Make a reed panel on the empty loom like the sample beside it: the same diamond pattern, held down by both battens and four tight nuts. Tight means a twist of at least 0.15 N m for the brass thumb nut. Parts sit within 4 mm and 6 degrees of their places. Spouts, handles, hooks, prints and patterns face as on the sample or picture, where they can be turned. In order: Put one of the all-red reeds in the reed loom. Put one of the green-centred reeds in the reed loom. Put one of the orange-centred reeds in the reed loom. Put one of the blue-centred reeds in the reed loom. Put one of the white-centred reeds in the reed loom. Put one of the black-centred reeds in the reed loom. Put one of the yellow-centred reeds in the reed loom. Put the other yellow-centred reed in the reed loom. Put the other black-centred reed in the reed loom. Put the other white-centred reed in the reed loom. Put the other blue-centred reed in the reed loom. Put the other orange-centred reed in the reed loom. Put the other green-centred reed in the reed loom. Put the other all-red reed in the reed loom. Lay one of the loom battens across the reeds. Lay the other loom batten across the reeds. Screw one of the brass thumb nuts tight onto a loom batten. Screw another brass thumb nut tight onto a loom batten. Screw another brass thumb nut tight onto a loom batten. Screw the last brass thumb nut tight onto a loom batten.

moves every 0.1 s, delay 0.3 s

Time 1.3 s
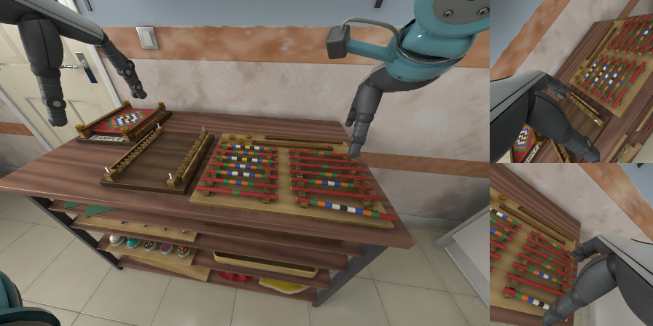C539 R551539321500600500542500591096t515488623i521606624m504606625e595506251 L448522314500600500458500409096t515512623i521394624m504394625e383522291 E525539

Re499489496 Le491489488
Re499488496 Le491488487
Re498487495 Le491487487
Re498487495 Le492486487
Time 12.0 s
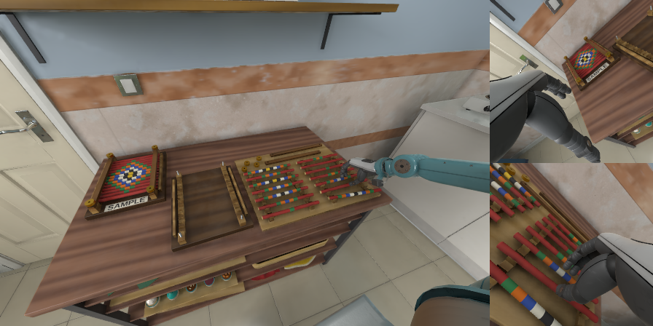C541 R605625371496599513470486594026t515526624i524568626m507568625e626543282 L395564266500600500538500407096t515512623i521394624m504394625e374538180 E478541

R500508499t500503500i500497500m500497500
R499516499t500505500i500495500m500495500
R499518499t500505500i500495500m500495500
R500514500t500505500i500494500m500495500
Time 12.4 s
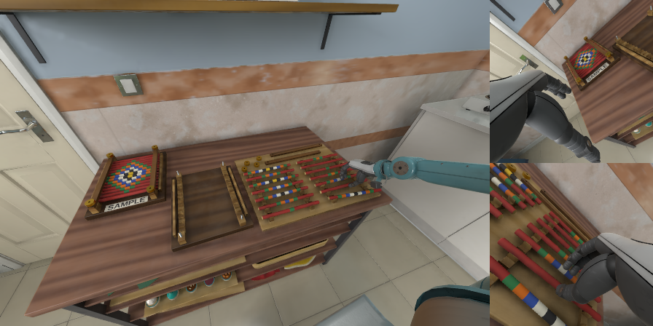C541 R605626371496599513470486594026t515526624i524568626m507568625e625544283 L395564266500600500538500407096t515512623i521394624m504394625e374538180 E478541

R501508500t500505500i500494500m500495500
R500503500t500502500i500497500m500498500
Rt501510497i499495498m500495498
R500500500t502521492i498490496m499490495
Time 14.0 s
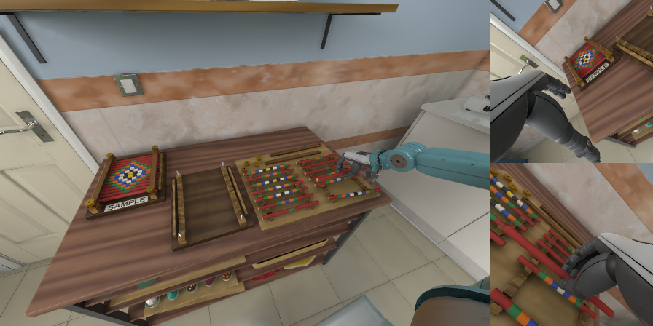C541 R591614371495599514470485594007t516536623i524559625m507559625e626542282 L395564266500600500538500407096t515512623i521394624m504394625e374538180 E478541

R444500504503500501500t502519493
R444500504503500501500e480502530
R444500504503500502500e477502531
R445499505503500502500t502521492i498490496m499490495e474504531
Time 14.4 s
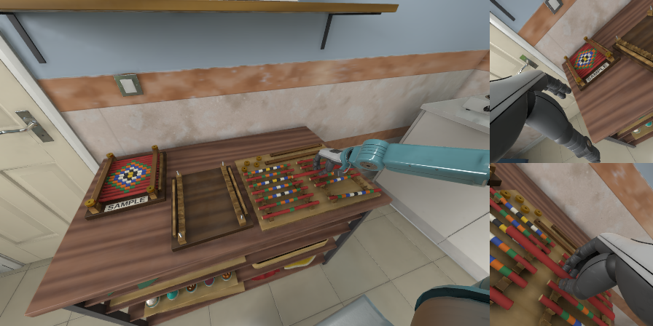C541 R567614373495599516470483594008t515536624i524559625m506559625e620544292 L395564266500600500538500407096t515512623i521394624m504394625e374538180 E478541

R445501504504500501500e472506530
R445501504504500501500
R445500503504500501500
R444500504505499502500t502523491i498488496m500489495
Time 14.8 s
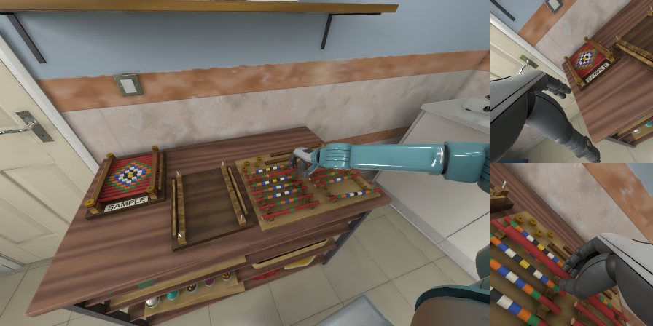C541 R544614375493598521470478593008t515536624i524559625m506559625e609545305 L395565266500600500538500407096t515512623i521394624m504394625e374538180 E478541

R444500504506499502500
R445500504506500502500e458511522
R445500504506500502500t502522491i498489496e456510519
R445500503506500502500t502520492m499490496e455512516
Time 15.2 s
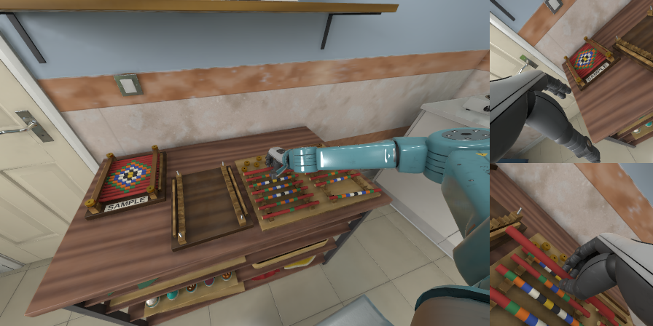C541 R521614377491596527470471591007t515536624i524559625m507559625e594550316 L395564266500600500538500407096t515512623i521394624m504394625e374538180 E478541

R445501503507500502500t502519493i498490496m499491496e454513512
R445501504507499502500t502518493i498491496e452513509
R445500504507499503500i498491497e451513506
R445500503508500503500t502517494e450513502
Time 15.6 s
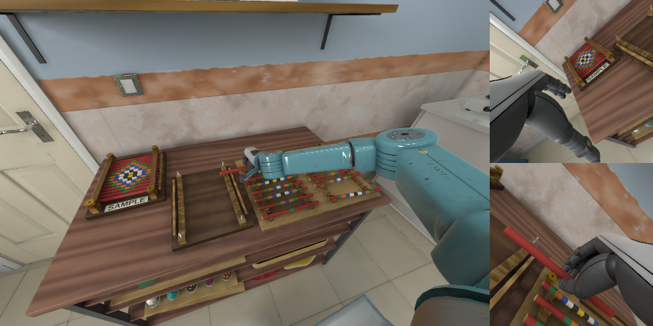C541 R498614378489593535471463588008t515536624i524558625m507559625e575555323 L395565266500600500538500407096t515512623i521394624m504394625e374538180 E478541

R445501503508500503500t502518493e448514498
R446502503508499502500i498490496e447514494
R450510503508499502500e449516489
R457518503506500502500
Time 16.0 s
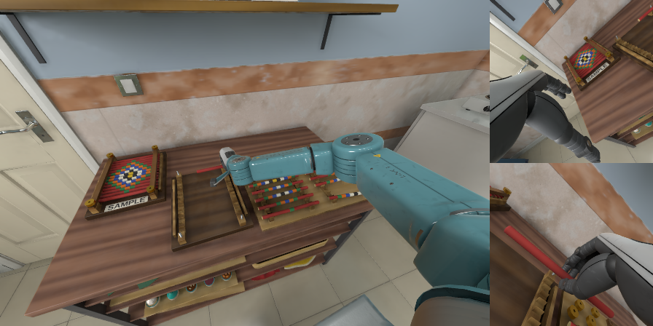C541 R474614380485588545473453584008t516536624i524559625m507559625e554560324 L395565266500600500538500407096t515512623i521394624m504394625e374538180 E478541

R474523502504500502500
R490521500
R499514500t502519493
hold
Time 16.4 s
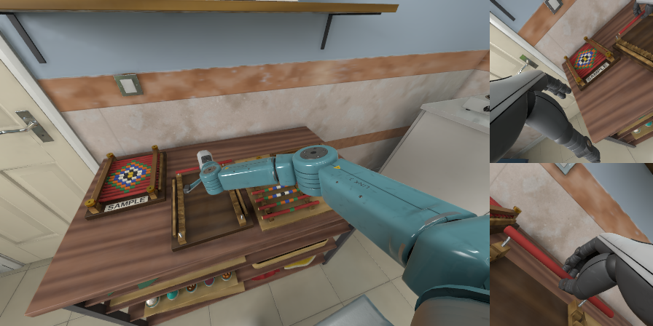C541 R455619381482583552474445579008t516536624i524558625m507559625e535567318 L395564266500600500538500407096t515512623i521394624m504394625e374538180 E478541

Rm498490495
hold
hold
Rt502521492i498490496
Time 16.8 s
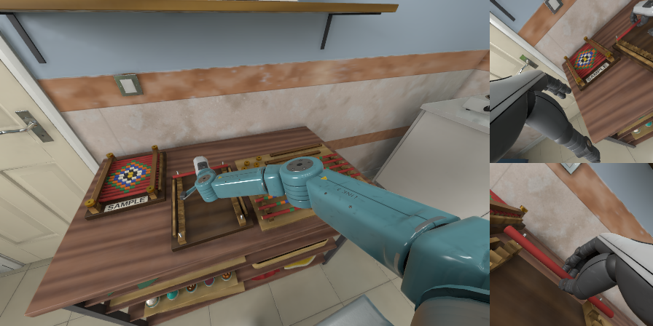C541 R453623381482583553474444578008t516536624i524558625m507559625e533569317 L395564266500600500538500407096t515512623i521394624m504394625e374538180 E478541

hold
R501500501t502522491i498489496m500490495
Ri498488496m500489495
hold
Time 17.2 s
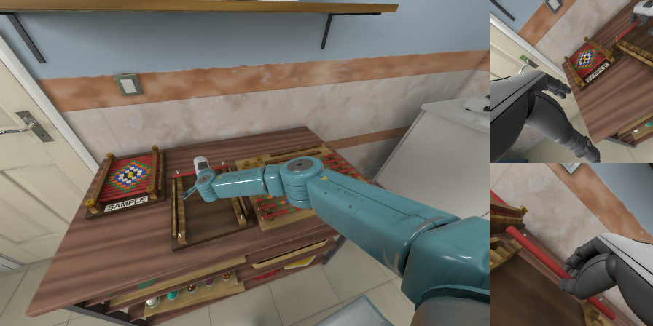C541 R453623382482583553474444578008t515536624i523559625m505559624e533569317 L395564266500600500538500407096t515512623i521394624m504394625e374538180 E478541

hold
R501507500499498499500
R502513499499497499500
R502515499t502520492i498489496m500490496
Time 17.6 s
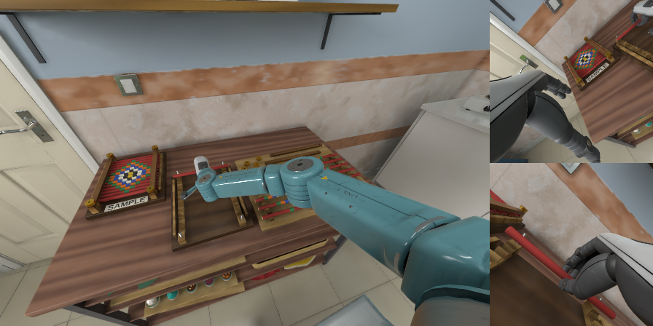C541 R454623382482583553474444578007t515536624i523558625m506559624e534569317 L395564266500600500538500407096t515512623i521394624m504394625e374538180 E478541

R500513499500499500500
R499508499t502519493i498490496m499491496
Rt501518493
R500501500t501517494i499490496m499492496
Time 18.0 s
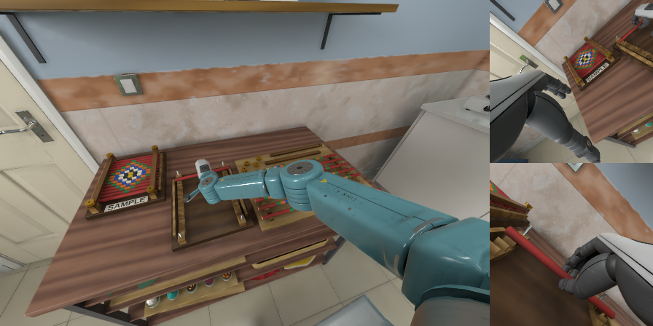C541 R454629382481583552471444578007t515536624i523559625m507559625e533572315 L395564266500600500538500407096t515512623i521394624m504394625e374538180 E478541

hold
Rt501518493m500491496
Rt500509497i499495498m500495498
Rt499500500i499500500m499500500
Rt500499500i499501500m499501500
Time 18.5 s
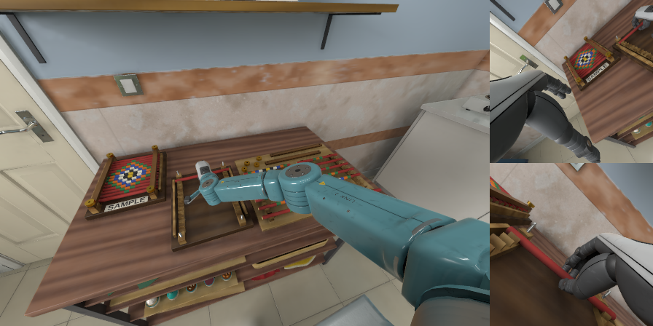C541 R454630382481583552471444578008t515536624i524559625m507559625e533572315 L395564266500600500538500407096t515512623i521394624m504394625e374538180 E478541

Rt500498500i499501500m499501500
Rt500498500i500502500m500502500
Rt500497500i500502500m500502500
R500499500t500493500i500507500m501507500
Rt500492500i500506500
Rt500492501
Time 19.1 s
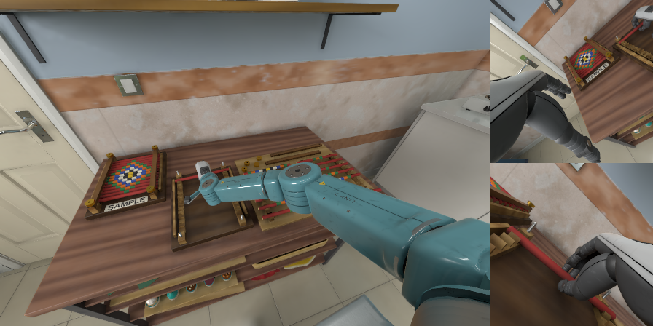C541 R454630382481583552471445578013t515533624i523562625m506562625e533572315 L395564266500600500538500407096t515512623i521394624m504394625e374538180 E478541

Rt500493501
R500496500t500493501
R500488500t500493501e504490506
R504475498499500500500
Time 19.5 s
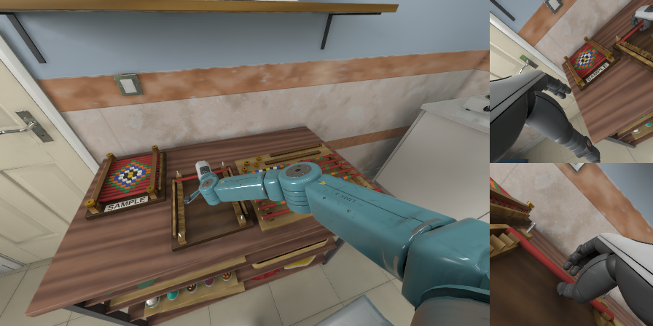C541 R454629382481583552471444578024t515529624i523568626m506568625e533572315 L395564266500600500538500407096t515512623i521394624m504394625e374538180 E478541

R512463495497500499500t500501500
R525464490495501498500t500503500
R538477483494501497500e545479514
R548491478493501497500e550484509
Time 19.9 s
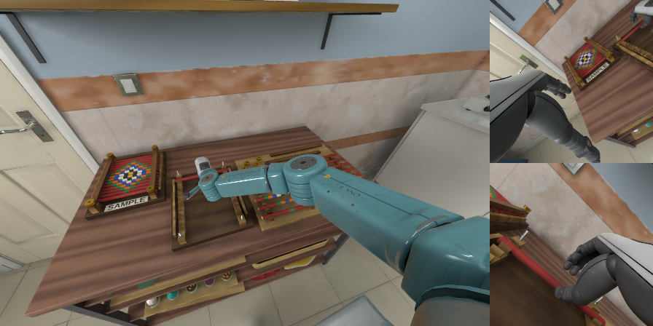C541 R456620380481584551471446579030t515523624i523568626m506568625e539566320 L395564266500600500538500407096t515512623i521394624m504394625e374538180 E478541

R551498477492501498500e552488505
R552501477492501498500e551491500
R552501477492501497500e549490497
R552500477493501497500e549490493
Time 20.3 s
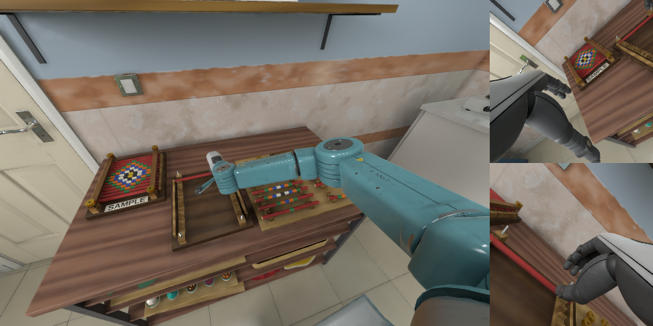C541 R474614372485589543470454584027t515525624i523568626m507568625e559560324 L395565266500600500538500407096t515512623i521394624m504394625e374538180 E478541

R552501476493501497500e548490490
R552501476492501497500
R552501477492501497500
R552501477492501497500
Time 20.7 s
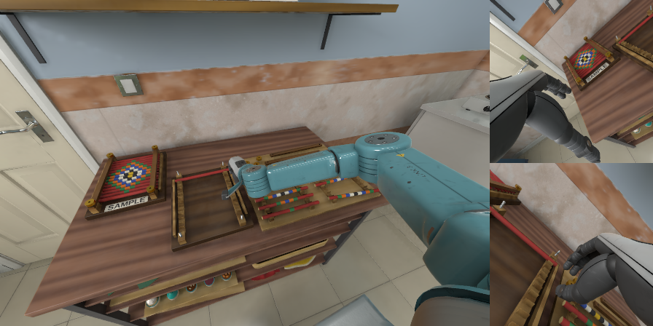C541 R496614362488593534470464588027t515525624i523568626m507568625e579555322 L395565266500600500538500407096t515512623i521394624m504394625e374538180 E478541

R552502477493501497500
R552501477493501498500
R552501477492501498500
R549505477493501497500
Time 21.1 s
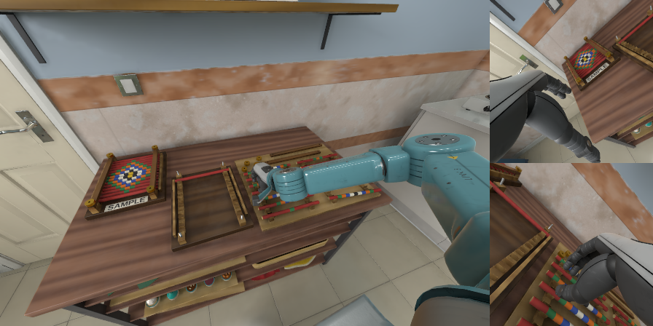C541 R518614352493597524470475592027t515525624i523568626m507568625e599552313 L395564266500600500538500407096t515512623i521394624m504394625e374538180 E478541

R545513479494501498500
R534520484495501498500
R519522492
R507518498
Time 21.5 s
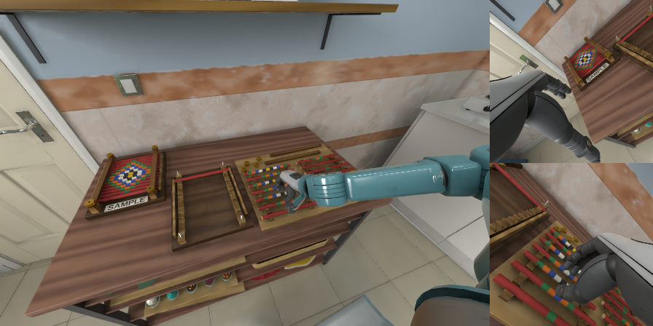C541 R538617343496599515470484594027t515525624i523568626m507568625e615548298 L395564266500600500538500407096t515512623i521394624m504394625e374538180 E478541

R501509500500500500500
R500502500
hold
hold
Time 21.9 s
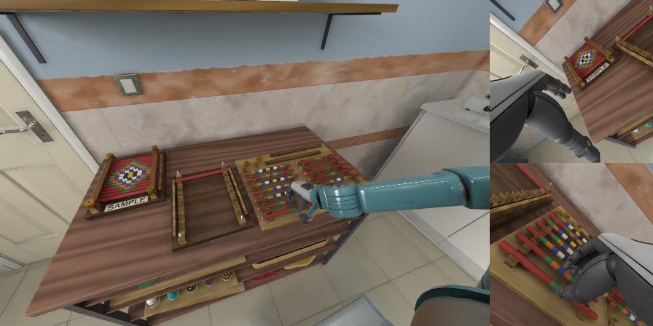C541 R543624340497599513470487595027t515525624i523568626m507568625e617548295 L395564266500600500538500407096t515512623i521394624m504394625e374538180 E478541

R500510501500499501500t500503500i501497500m500497500e497499504
R500519501t500508500i501495500m500492500e495503506
R500520501t500505500i500495500m500495500
R500516500t500505500i500494500m500495500
R500509500t500504500i500494500m500496500
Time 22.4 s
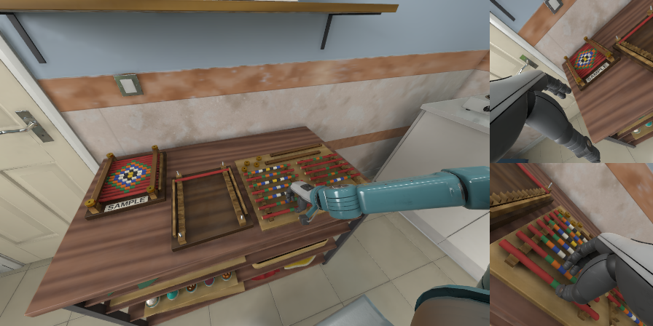C541 R543626341496599513470487594025t515527624i524567626m507567625e616549297 L395565266500600500538500407096t515512623i521394624m504394625e374538180 E478541

R500504500t500502500i500497500m500498500
Rt500509497i499495498m500495498
R500500500t502520492i498490496m499491495
R500498500t503527488i497487495m499487494
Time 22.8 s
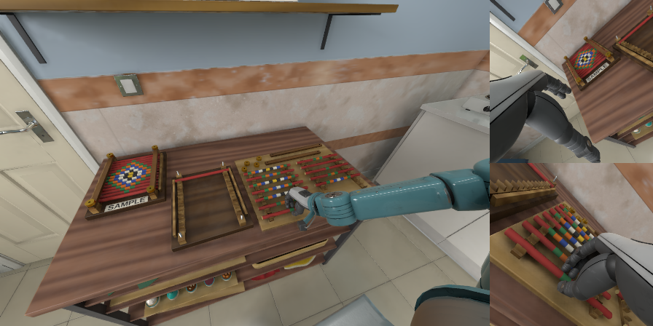C541 R543632341496599513470486594012t516533625i524560626m507560625e615551298 L395565266500600500538500407096t515512623i521394624m504394625e374538180 E478541

R500494500t503527488i497487495m499487494
R500487500t503528487i497485494m499486493
R500479500501500500500i498484493m499485492
R495467503502500501500t503526488i498484494m499486493
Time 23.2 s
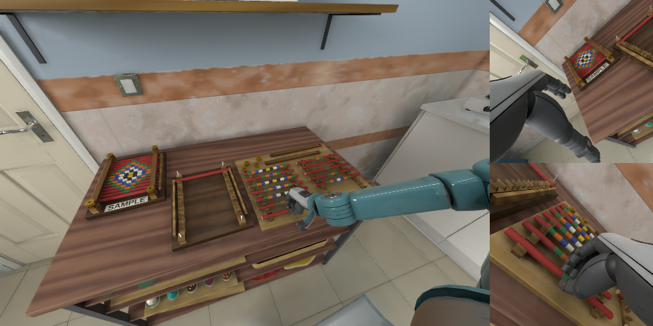C541 R543632341496599513470487594007t515537623i523559625m506559625e615550298 L395565266500600500538500407096t515512623i521394624m504394625e374538180 E478541

R487460506503500501500t503525489i498485494m499487494
R471468511505500501500t502523490i498487495m499488494
R457481516507500502500t502521491i499488495m499489495e472504533
R450493520507500502500t502520492i499489496
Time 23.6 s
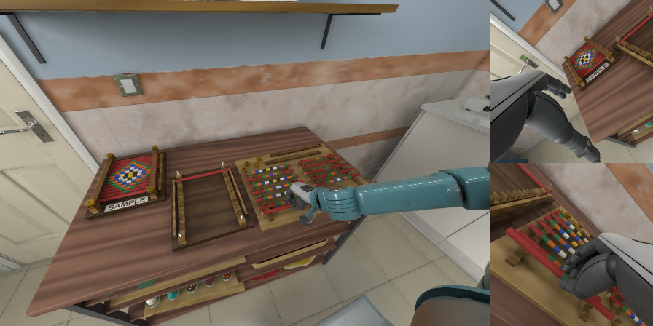C541 R542621342495599515470484594007t515537623i523559625m507559625e617547296 L395565266500600500538500407096t515512623i521394624m504394625e374538180 E478541

R449498521507500502500t502518493m499490496
R448500520507499503500i498490497
R448500520508499503500t501517494i498491497m499491496
R448500521508500502500t501516495e450511525
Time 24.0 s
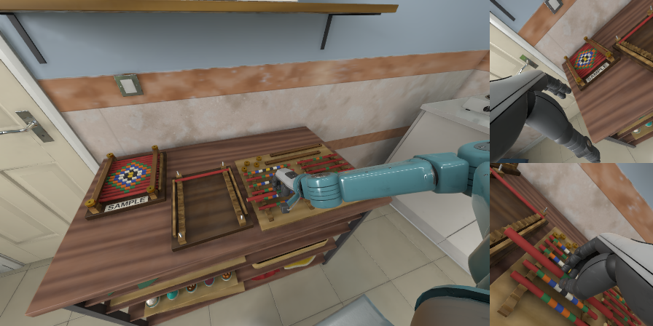C541 R524614349493597523470475592007t515536623i524559625m507559625e603551310 L395565266500600500538500407096t515512623i521394624m504394625e374538180 E478541

R448500521508500502500t501515495i498492497e450510521
R448500521508500503500t501514495m499492496e451510516
R449501520507500503500t501513495i499493497
R449500520507499503500m500493497
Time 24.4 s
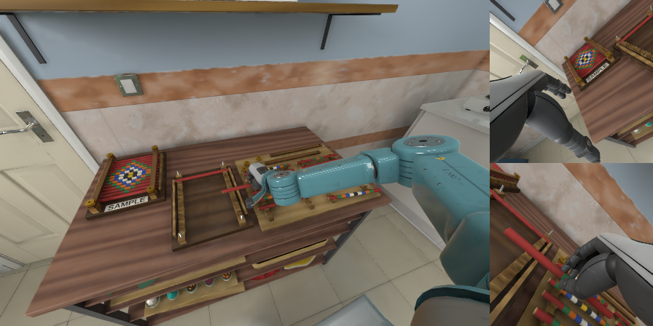C541 R502614358489594534471465589008t515536624i524559625m506559625e582555320 L395565266500600500538500407096t515512623i521394624m504394625e374538180 E478541

R448500520508499502500t501514495
R449501521508500502500t502519493i498491497m500491496e450509501
R449503520507500503500t502522491i498489496m499489495e449508497
R453509519507499503500
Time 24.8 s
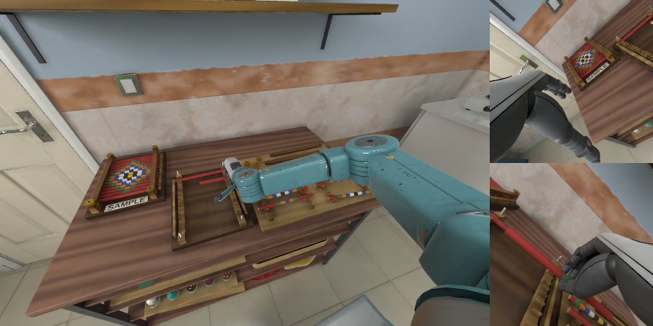C541 R480613366486589543472455585008t515535624i524558625m506558625e562560324 L395564266500600500538500407096t515512623i521394624m504394625e374538180 E478541

R460517516506499502500
R475522511
R489521505
R498514502t502520492
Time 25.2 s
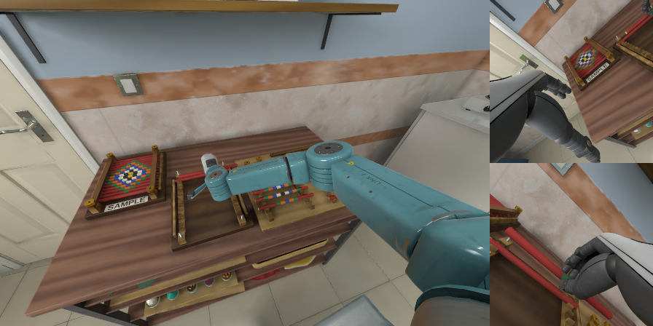C541 R460616375483584551473446580007t515536624i524558625m506558625e541565321 L395564266500600500538500407096t515512623i521394624m504394625e374538180 E478541

hold
R501501500t502519493i498490496m499490495
Rt502518493
Ri498490497
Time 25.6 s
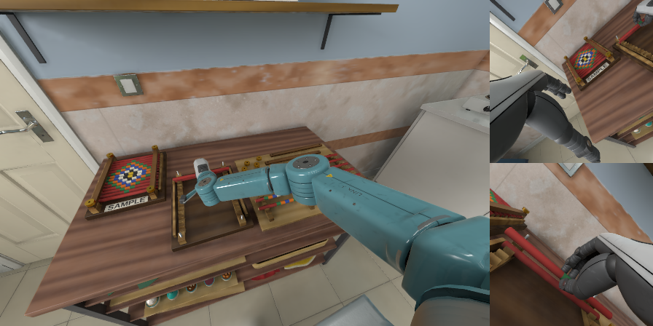C541 R455623377482583553474444579007t515536624i524558625m506558625e537569318 L395564266500600500538500407096t515512623i521394624m504394625e374538180 E478541

R500503501
R500509501500501499500
R500513500
R500513500t501517494m500491496
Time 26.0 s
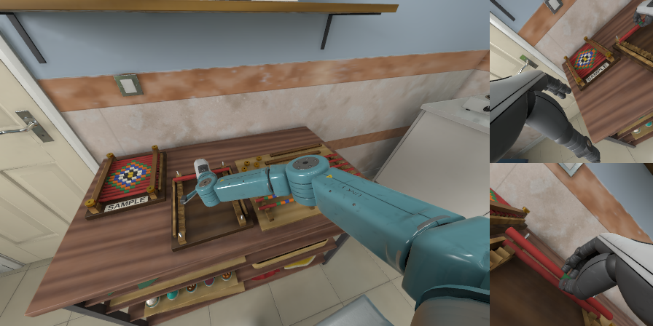C541 R455623377482583553473444579007t515536624i524559625m505558625e537569318 L395564266500600500538500407096t515512623i521394624m504394625e374538180 E478541

R500509500t501516494i499491496
R500504500t501515495i499491497
Ri499492497m500492496
hold
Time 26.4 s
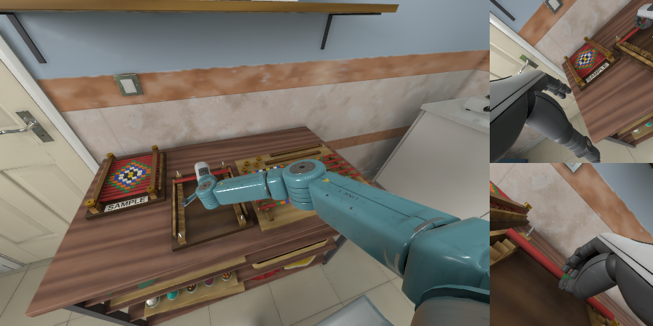C541 R455628377483583553474444579007t515536624i524558625m506558625e535572316 L395565266500600500538500407096t515512623i521394624m504394625e374538180 E478541

R500500500500500499500
Ri498493498m500493497
Rt501515495
Rt501511497i499495498m500495498
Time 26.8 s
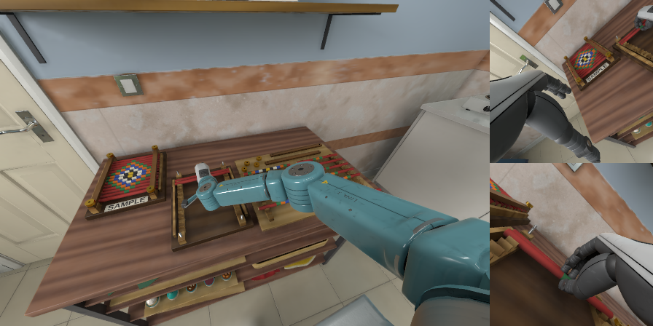C541 R455628377483583553474444579008t515535624i524558625m506558625e535572316 L395565266500600500538500407096t515512623i521394624m504394625e374538180 E478541

Rt500504499i500498499m500498499
R500500501t500499500i501500500m499500500
Rt500499500i500501500m499501500e498497501
Rt500498500i500502500m500502500
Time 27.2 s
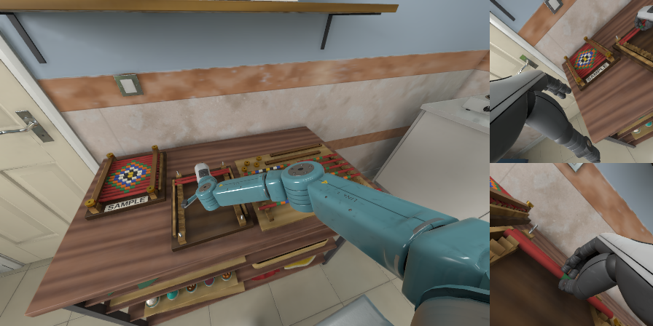C541 R455628377484583553473445579008t515535624i524558625m507558625e535572316 L395565266500600500538500407096t515512623i521394624m504394625e374538180 E478541

Rt500498500i500503500m500503500
Rt500495500i500507500m500506500
Rt500494500i500510500m500507500
Ri500507500
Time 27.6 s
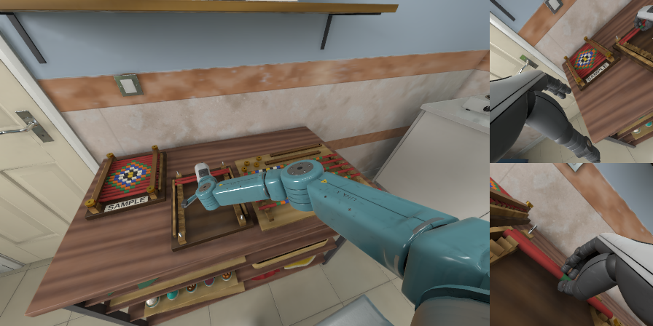C541 R455628377484583553473444579012t515532624i524560625m506560625e534571316 L395565266500600500538500407096t515512623i521394624m504394625e374538180 E478541

Ri500503500
R500499500
R500491500i500499500
R502481500
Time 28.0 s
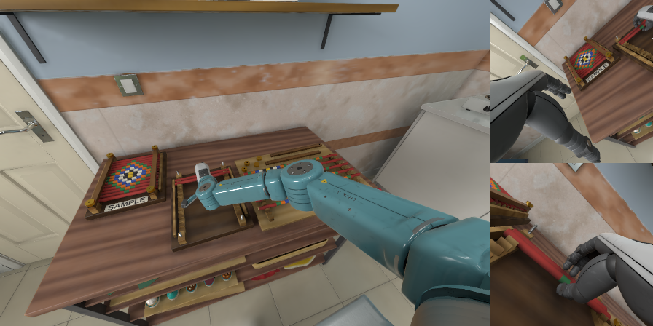C541 R455628377484583553473444579026t515527624i524568625m506567625e534571316 L395565266500600500538500407096t515512623i521394624m504394625e374538180 E478541

R511470501497500500500
R522465502495500499500e530474517
R537473504493500498500e541474516
R549487505491501497500e548481512
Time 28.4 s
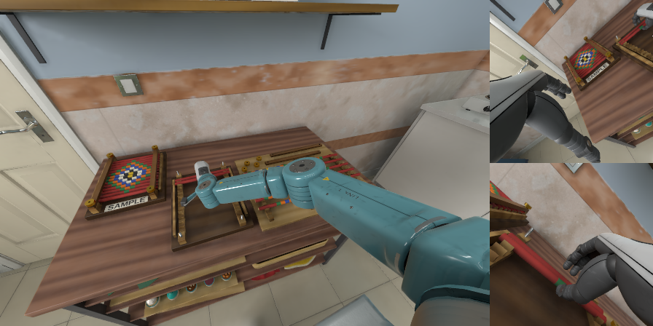C541 R456623377484583553473445579026t515526624i524568625m506568625e538568319 L395565266500600500538500407096t515512623i521394624m504394625e374538180 E478541

R555497505491501497500e551486507
R555500505492500497500e550487502
R555500505492500498500e549486498
R556501505492500498500e548487495
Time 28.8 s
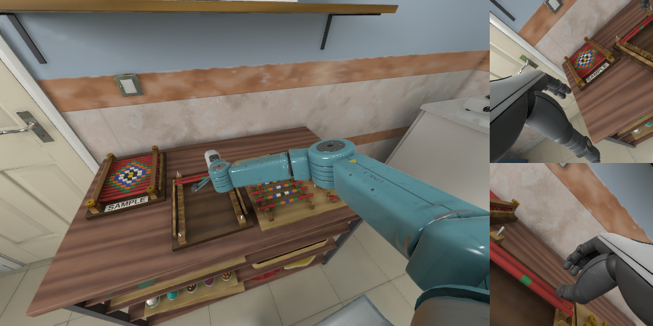C541 R472614378487589544472454585026t515526624i524567625m506568625e557559324 L395565266500600500538500407096t515512623i521394624m504394625e374538180 E478541

R556500505493500498500e546487492
R556500505493500498500e544487489
R555500505494500498500e541487487
R555501505494501498500e538488485
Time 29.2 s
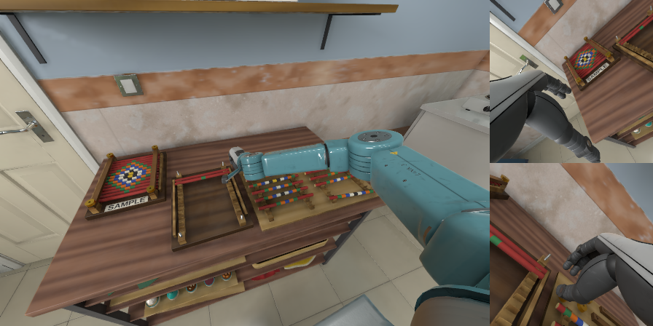C541 R496614380490594534471465589026t515526624i524567625m506568625e577554322 L395565266500600500538500407096t515512623i521394624m504394625e374538180 E478541

R556501505494501498500e536489483
R556500505495500499500e534489481
R556501505495500499500
R556500505496500499500
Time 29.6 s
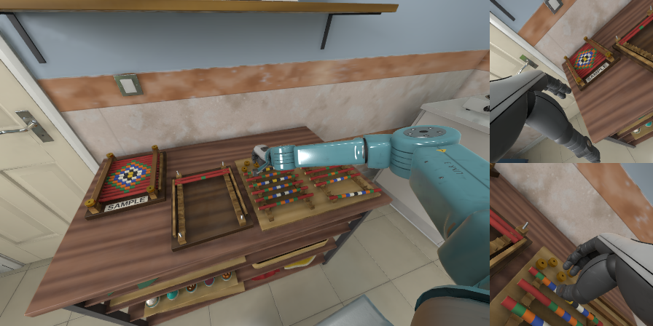C541 R519614382492596525471473592026t515526624i524567625m506568625e594548316 L395564266500600500538500407096t515512623i521394624m504394625e374538180 E478541

R556501504496500499500
R555500504497500499500
R555500505497501499500
R556501504497500499500
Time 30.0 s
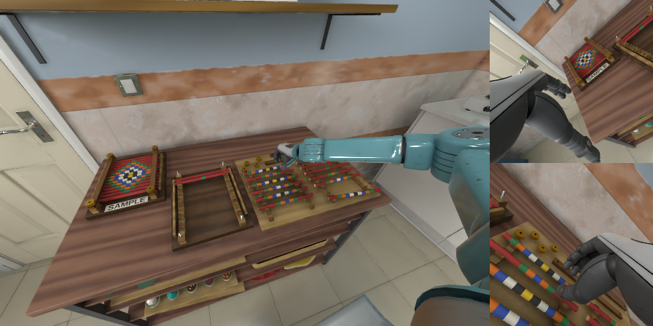C541 R542615384494598519470480593026t515526624i524567625m506568625e607545308 L395565266500600500538500407096t515512623i521394624m504394625e374538180 E478541

R556501504498500499500
R556501504498500499500
R556500505
R555502504499500499500
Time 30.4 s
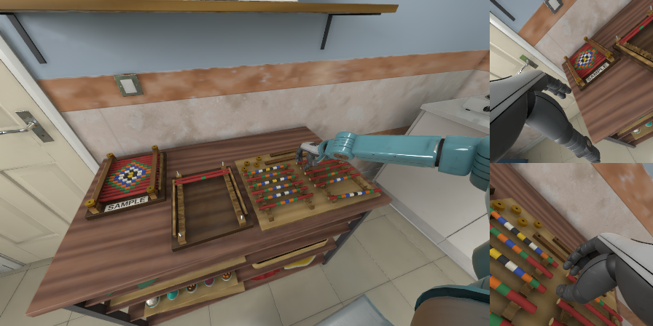C541 R566615386495599515470484594026t515526624i524567625m506568625e615543300 L395565266500600500538500407096t515512623i521394624m504394625e374538180 E478541

R551509503
R544517503
R529521502
R513521501
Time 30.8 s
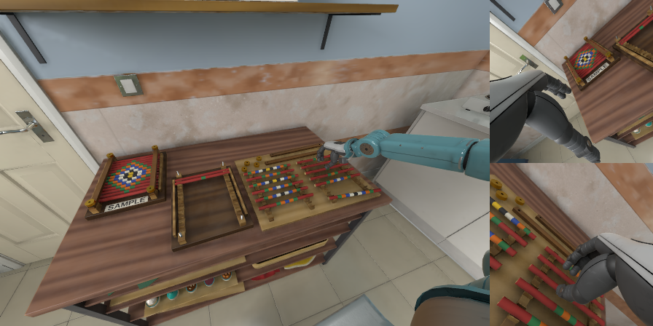C541 R589616387496599513470486594026t515526624i524567625m506568625e618543295 L395565266500600500538500407096t515512623i521394624m504394625e374538180 E478541

R503513501
R500505500
hold
hold
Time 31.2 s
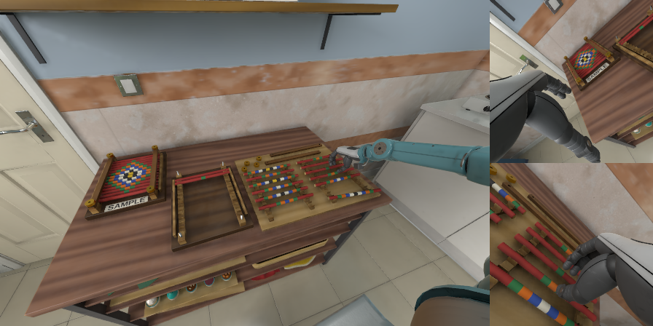C541 R599624388496599513470486594026t515526624i524567625m506568625e617547297 L395565266500600500538500407096t515512623i521394624m504394625e374538180 E478541

hold
hold
hold
R499500500
hold
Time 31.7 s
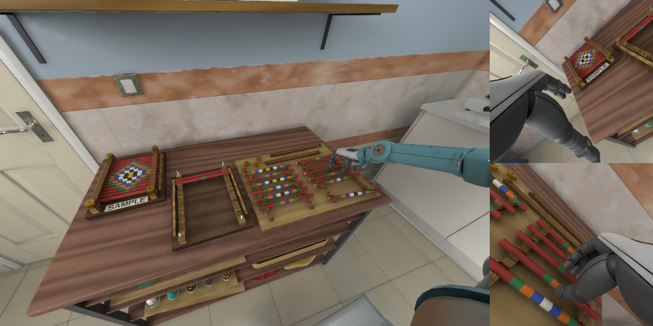C541 R599624388496599513470486594026t515526624i524567625m506568625e617547297 L395565266500600500538500407096t515512623i521394624m504394625e374538180 E478541

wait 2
R499509500t500505500i500495500m500495500e496500506
R499518501i500490500m500490500
R500519502t500505500i500495500m500495500
R500516500t500504500i500495500m500495500
